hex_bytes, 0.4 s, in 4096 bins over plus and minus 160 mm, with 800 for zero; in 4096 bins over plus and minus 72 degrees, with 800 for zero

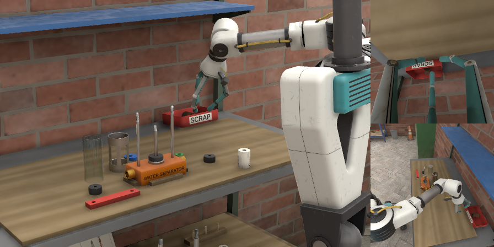R 50 535 1998, -24 89 39, -96 -27 2, 45, tips 0 -28 200, 26 14 199, -25 14 199. Base. Camera 637, 0 29 96, 100 1 0

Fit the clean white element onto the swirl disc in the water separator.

BC866A5E689E891987BD5800800800800800800800800800800800800
